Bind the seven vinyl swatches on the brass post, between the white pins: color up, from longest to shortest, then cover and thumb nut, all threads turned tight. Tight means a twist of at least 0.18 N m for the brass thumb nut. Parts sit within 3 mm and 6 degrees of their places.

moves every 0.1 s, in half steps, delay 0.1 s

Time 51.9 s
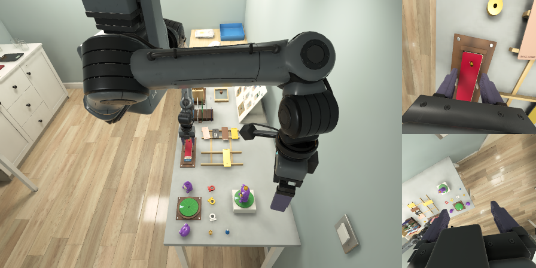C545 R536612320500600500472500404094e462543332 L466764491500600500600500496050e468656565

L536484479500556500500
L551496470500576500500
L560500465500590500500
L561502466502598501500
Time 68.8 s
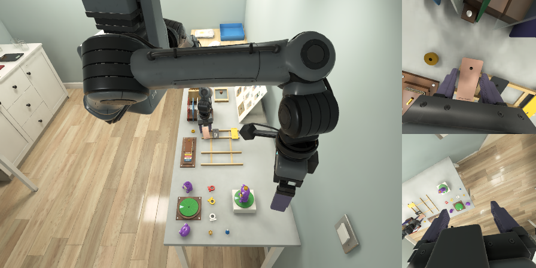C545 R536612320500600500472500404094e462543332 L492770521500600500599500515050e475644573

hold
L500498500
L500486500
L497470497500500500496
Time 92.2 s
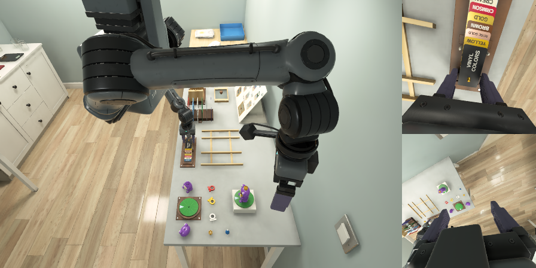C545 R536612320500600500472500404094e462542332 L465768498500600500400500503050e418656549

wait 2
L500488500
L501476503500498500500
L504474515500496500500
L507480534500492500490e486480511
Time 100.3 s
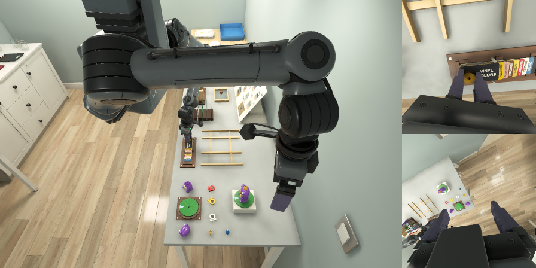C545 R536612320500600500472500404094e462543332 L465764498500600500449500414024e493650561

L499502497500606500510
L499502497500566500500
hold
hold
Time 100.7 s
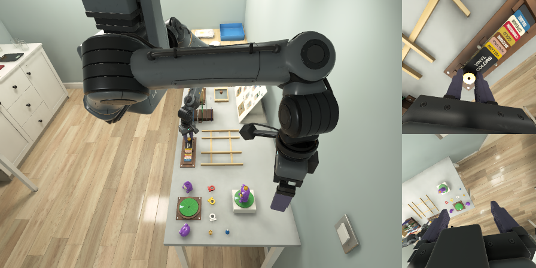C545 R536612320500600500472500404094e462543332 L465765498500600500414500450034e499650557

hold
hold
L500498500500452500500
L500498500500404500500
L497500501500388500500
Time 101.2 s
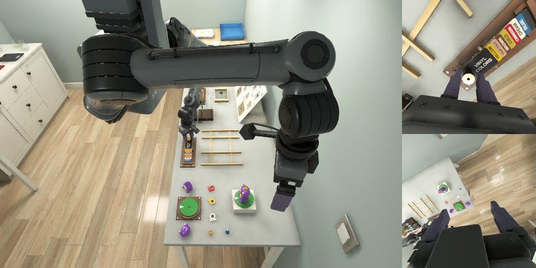C545 R536611319500600500472500404094e462543332 L465765498500600500430500429034e495650560

L500500500500386500500
L502500501500388500500
L502500501501388498500e466502513
L500500500501388498500
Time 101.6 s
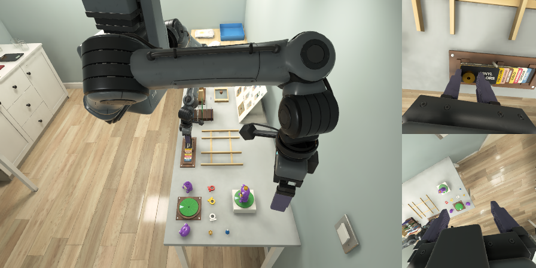C545 R536612320500600500472500404094e462543332 L465765498499600500498500400034e487651563

L501500498499388497500
L500500500500386500500
L500500500500386500500
L501500498501388498500
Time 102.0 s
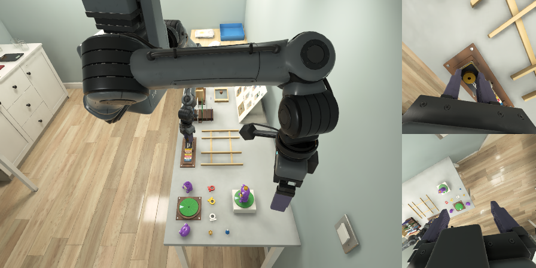C545 R536612320500600500472500404094e462542332 L465764498500600500582500443034e476652567

L500500500500388500500
L500500500498388499500
L500500500501388498500e458502505
L498500499500388500500
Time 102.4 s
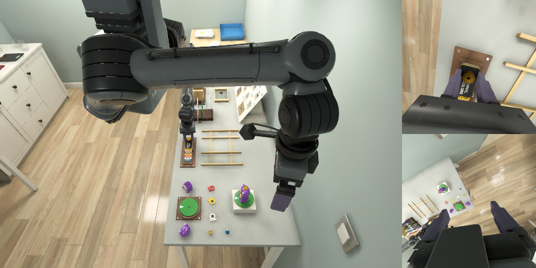C545 R536612320500600500472500404094e462542332 L465765498500600500597500526034e466652568

L501500498498388499500
L500500500500388500500
L501500498500388500500
L500500500501388498500
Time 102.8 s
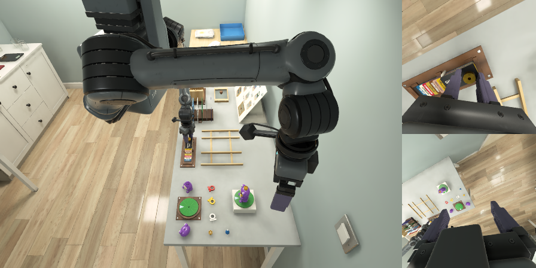C545 R536612320500600500472500404094e462542332 L465765498500600500542500591034e453653567

L498500499501388498500
L501500498500388500500e422504478
L500500500500388500500
L502500501501388498500
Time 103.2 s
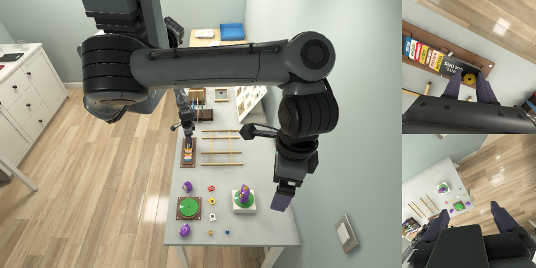C545 R536612320500600500472500404094e462543332 L465765497500600500467500595034e439654564

L498500499501388498500e409502448
L500500500500388500500
L502500501500388500500e412500423
L501502498501388498500
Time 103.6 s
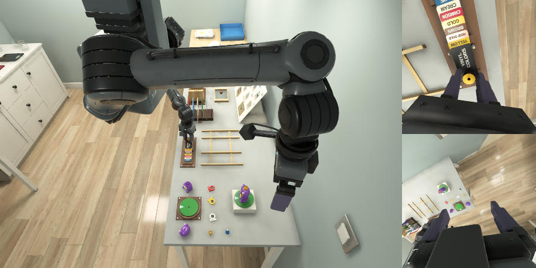C545 R536612320500600500472500404094e462542332 L465764498499600500403499525034e414654547

L503500499501388498500e427500405
L501500498501388498500
L500500500501398498483e449498395
L498500499500438500500
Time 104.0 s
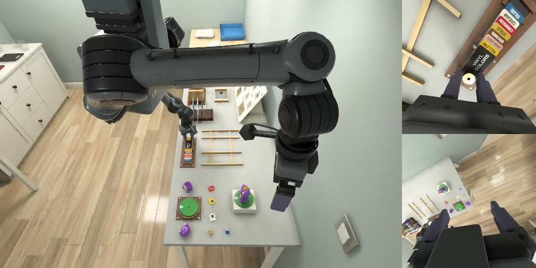C545 R536612320500600500472500404094e462543332 L465765498500600500418500442034e399654524

L501500503500480500500
hold
hold
hold
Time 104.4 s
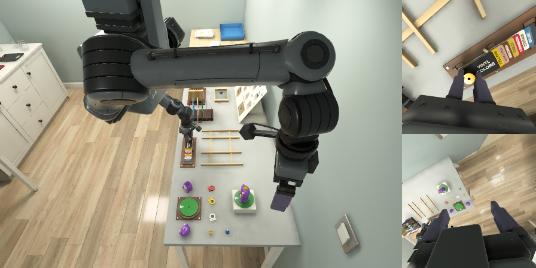C545 R536612320500600500472500404094e462543332 L465765498500600500430500429023e398654521

L501500498500500500492
hold
hold
hold
L500500500501550498500e523500561
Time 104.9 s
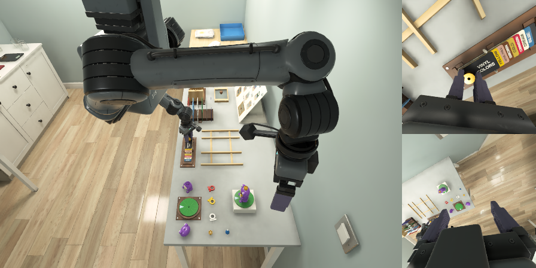C545 R536612320500600500472500404094e462543332 L465765498500600500430500429023e398654521

L500500500501600498500
L500500500500616500500e567502618
L499500497501616503500
L500500500499616502500e588500597
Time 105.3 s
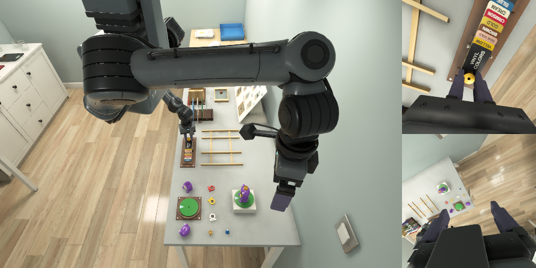C545 R536612320500600500472500404094e462543332 L465765498500600500400500503023e412654545

L500500500500616500500
L501500498500616500500
L498500499499616502500
L500500500499616502500e598498546
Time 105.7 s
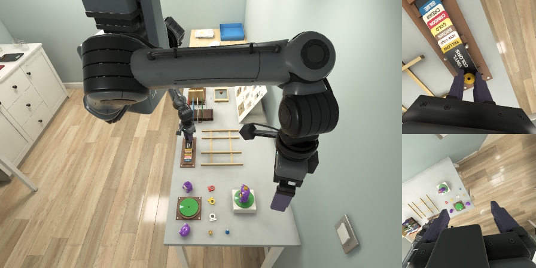C545 R536612320500600500472500404094e462542332 L465765498500600500432500573023e427654558

L500500500500614500500
L500500500500614500500
L498500499502616501500
L500500500502616501500
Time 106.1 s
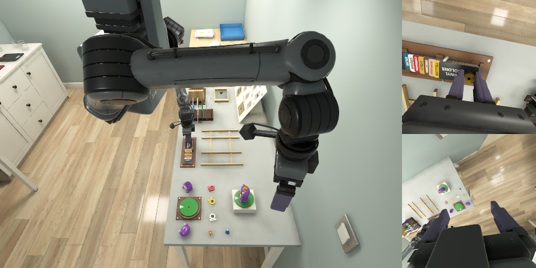C545 R536612320500600500472500404094e462543332 L465765498501600500515500599023e448653567

L500500500502614501500
L500500500502614501500
L500500500502616501500
L500500500502616501500
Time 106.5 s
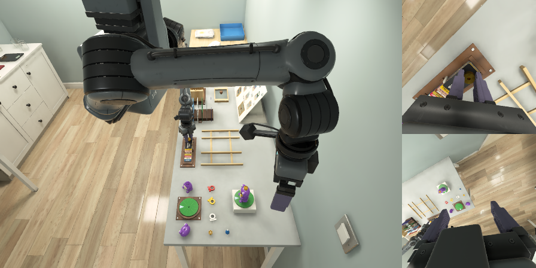C545 R536612320500600500472500404094e462543332 L465765498500600500591500541023e466652568

L500500500502616501500e556496492
L500500500502616501500
L500500500500616500500
L499500502500616500500
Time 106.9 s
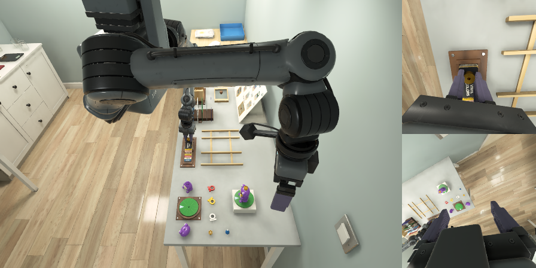C545 R536612320500600500472500404094e462542332 L465765498500600500589500454023e477651566

L500500500500616500500
L500500500502616501500
L498500499502616501500
L498500499500616500500
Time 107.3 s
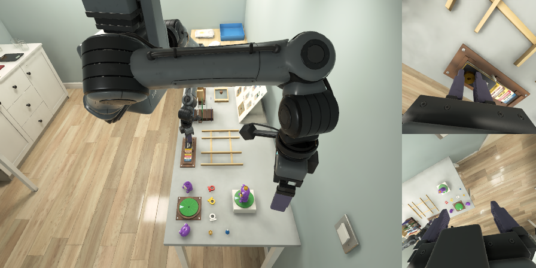C545 R536612320500600500472500404094e462542332 L465765498501600500530500405023e484651564

L498500499499616502500
L498500499501616503500e548498476
L498500499502606501511
L500500500500566500500
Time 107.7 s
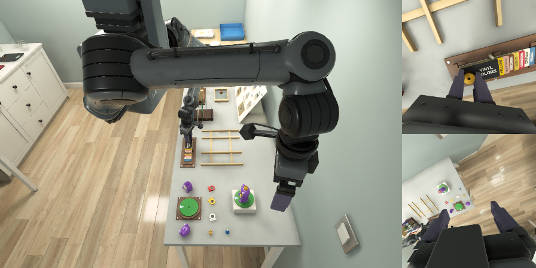C545 R536612320500600500472500404094e462542332 L465765498500600500437500422023e496650559

L500500500500522500500
hold
hold
hold
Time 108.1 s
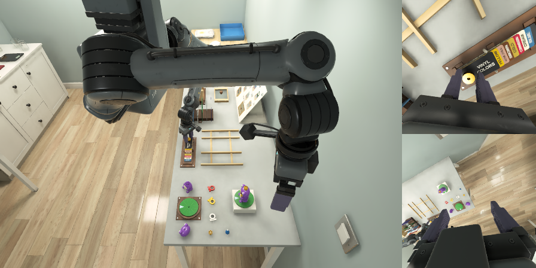C545 R536612320500600500472500404094e462542332 L465765498500600500430500429034e497650558

L500500500502492501500
L500500500500450500500
L500502500500406500500
L498500504500388500500
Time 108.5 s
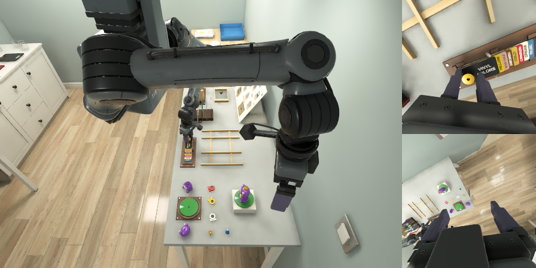C545 R536611319500600500472500404094e462542332 L465765498500600500452500412034e495650559

L500500500500386500500
L500500500500384500500
L500500500501384498500
L500500500501384498500
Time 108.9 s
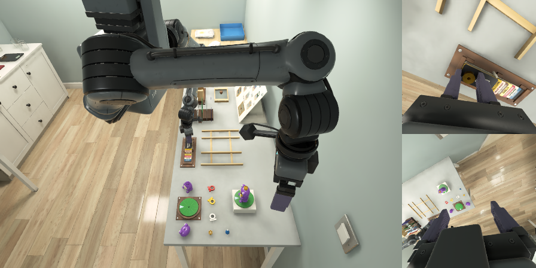C545 R536612320500600500472500404094e462542332 L465765498500600500537500407034e485651564

L500500500498384499500
L502500501498384499500e463502509
L500500500500384500500
L501500498500384500500
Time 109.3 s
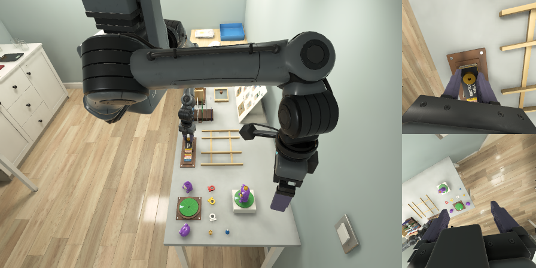C545 R536612320500600500472500404094e462542332 L465765498500600500596500472034e476652567

L500500500500384500500
L500500500501384498500
L499500497501384498500
L498500499500386500500
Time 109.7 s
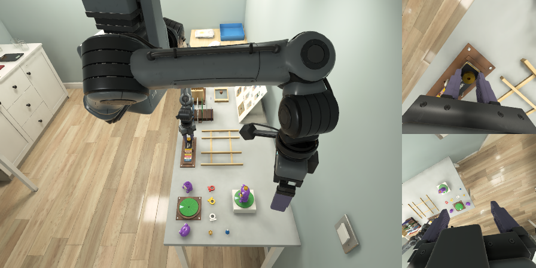C545 R536612320500600500472500404094e462542332 L465765498500600500575500566034e461653568

L500500500500384500500e443502496
L502500501500384500500
L503500499499386497500
L498500499501384498500
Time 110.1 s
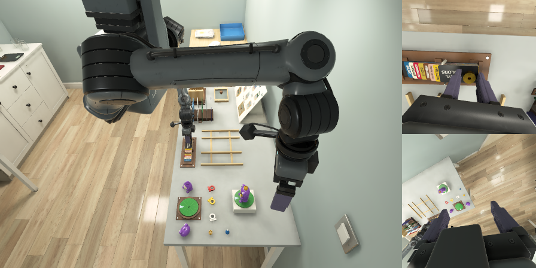C545 R536611320500600500472500404094e462542332 L466765498500600500506500600034e451653567

L498500499500384500500
L501500498500384500500e410504461
L502500501501384498500
L503500499501386498500
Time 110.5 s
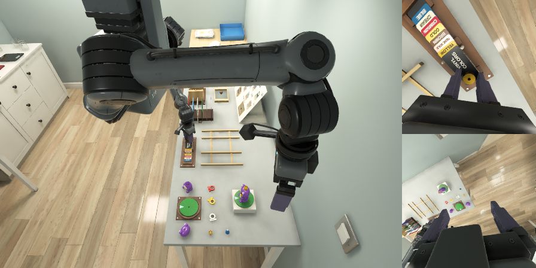C545 R536612320500600500472500404094e462542332 L466765498500600500425500567034e431654560

L498500499500386500500e409500426
L500500500501386498500
L503500499501386498500e423500404
L501500498501384498500
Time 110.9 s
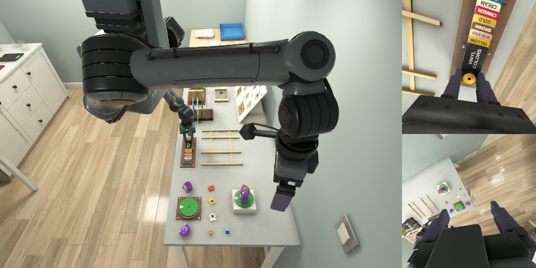C545 R536612320500600500472500404094e462542332 L465765498500600500404500473034e406654538

L500500500501392498483e445498394
L500500500500436500500
L502500501500480500500
L502500501501498498500
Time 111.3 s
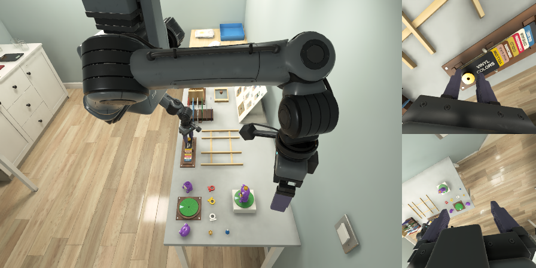C545 R536611320500600500472500404094e462543332 L465765498500600500430500428034e398654522

hold
hold
hold
hold
L501498498500550500492
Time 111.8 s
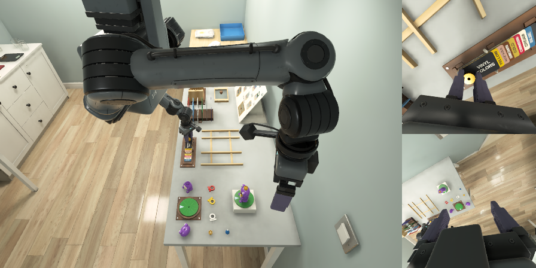C545 R536612320500600500472500404094e462543332 L465765498500600500430500429023e398654522

L501498498500600500500e551502606
L501500498499616502500
L501500498499616502500e578502604
L501500498500616500500
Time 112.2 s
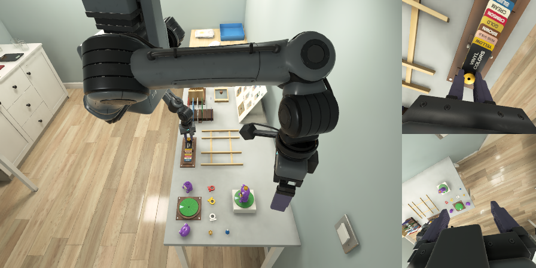C545 R536612320500600500472500404094e462542332 L465765498500600500400500492023e408654540

L501500498500616500500e594498582
L500500500499616502500
L500500500499614502500
L500500500499614502500e596498546
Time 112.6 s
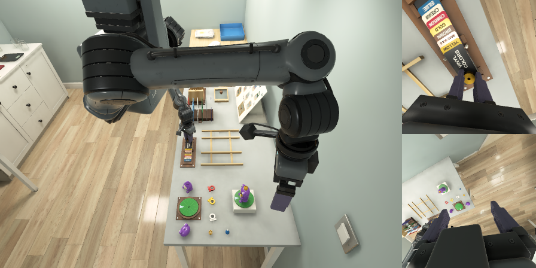C545 R536612320500600500472500404094e462542332 L465765498500600500440500580023e433654561

L500500500500616500500
L500500500500616500500
L498500499502614501500
L500500500502614501500
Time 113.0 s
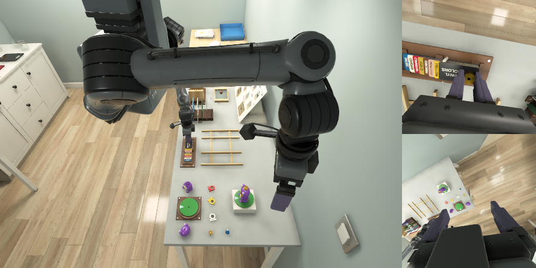C545 R536612320500600500472500404094e462543332 L465765498500600500525500597023e452653567

L500500500502616501500
L500500500502616501500
L500500500502614501500
L500500500502616501500e559498496
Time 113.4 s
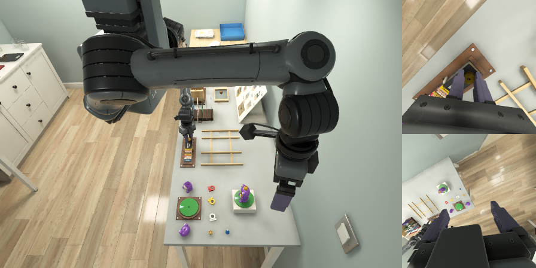C545 R536612320500600500472500404094e462543332 L465765498500600500586500550023e463653568

L500500500502616501500
L500500500500616500500
L499500502500616500500
L500500500500616500500
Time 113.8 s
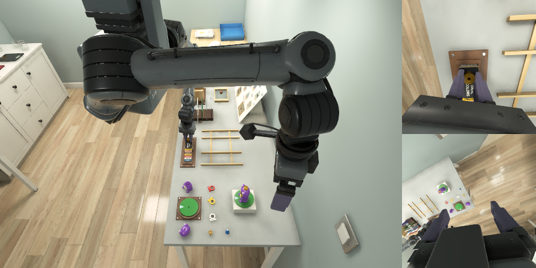C545 R536612320500600500472500404094e462543332 L465765498500600500589500454023e477652566

L500500500500616500500
L500500500500614500500
L500500500500614500500e546496481
L500500500500616500500
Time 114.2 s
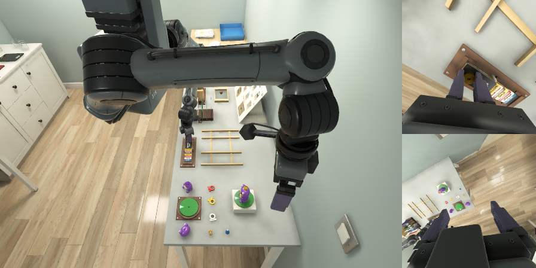C545 R536612320500600500472500404094e462543332 L465765498500600500531500405023e484651565

L501500498502616501500
L498500499502616501500
L498500499500608500511
L500500500500566500500
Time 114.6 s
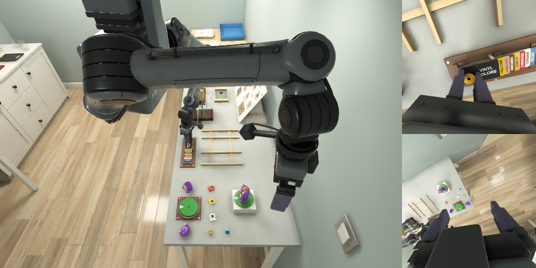C545 R536612320500600500472500404094e462542332 L465765498500600500445500417023e494651560

L500500500502522501500
hold
L500500500500500500500
hold
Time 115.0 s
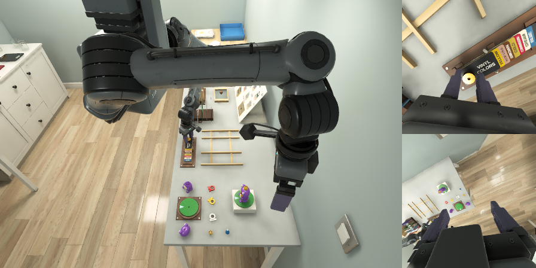C545 R536612320500600500472500404094e462542332 L465765498500600500430500429034e497650558

L500500500500492500500
L500500500500450500500
L500500500500406500500
L499500502500386500500
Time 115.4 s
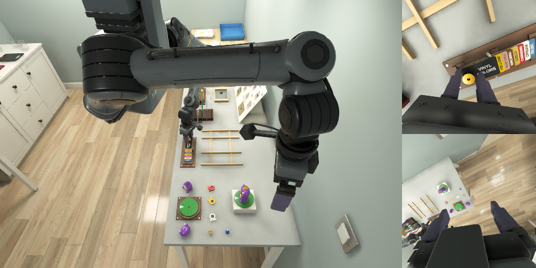C545 R536611319500600500472500404094e462542332 L465765498500600500451500413034e495651559

L500500500500384500500
L500500500501384498500
L500500500501384498500
L500500500500384500500e466502513
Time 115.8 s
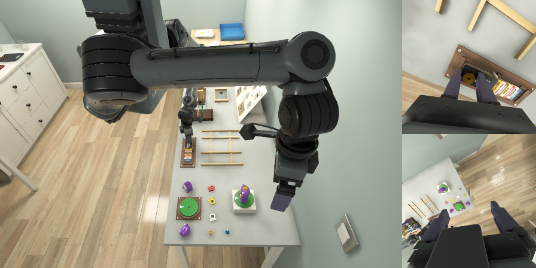C545 R536612320500600500472500404094e462542332 L465765498500600500548500412034e483652564

L502500501500384500500
L502500501501384498500
L498500499501384498500
L498500499498386499500
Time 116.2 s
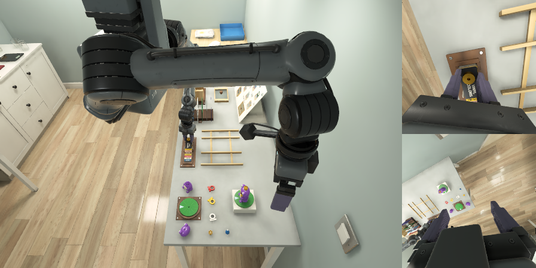C545 R536612320500600500472500404094e462542332 L465765498500600501599500483034e473652567

L500500500498386499500
L500500500500384500500
L501500498500384500500
L500500500501384498500
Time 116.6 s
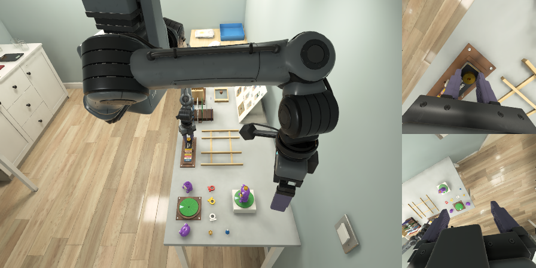C545 R536612320500600500472500404094e462542332 L465765498500600500582500557034e465653568

L500500500501384498500e443504496
L501500498500384500500
L503500499500386500500
L498500499500386500500
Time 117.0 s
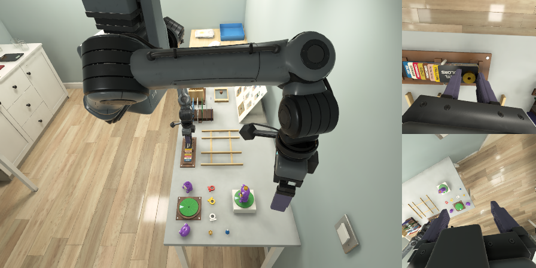C545 R536611320500600500472500404094e462543332 L466765498499600500495500600034e447654566

L498500499501384498500e418502474
L500500500501384498500
L503500499501386498500
L500500500500384500500e406502440
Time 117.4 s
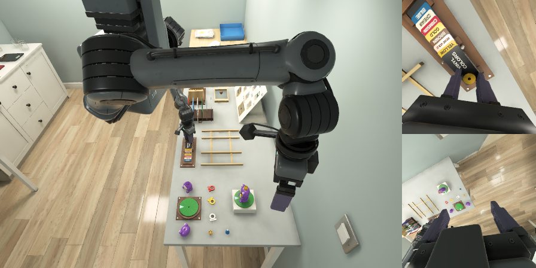C545 R536612320500600500472500404094e462542332 L466765498500600500426500567034e432654560

L500500500499384497500
L502500501501386498500
L499500497500386500500e421500403
L501500498501384498500
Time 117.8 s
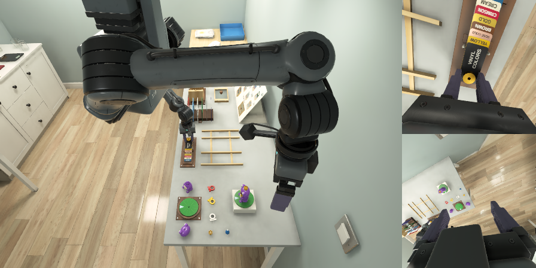C545 R536612320500600500472500404094e462543332 L465765498499600500401499484034e411654544

L502500501501394498483e446498396
L498500499500436500500
hold
L502498501501498498500
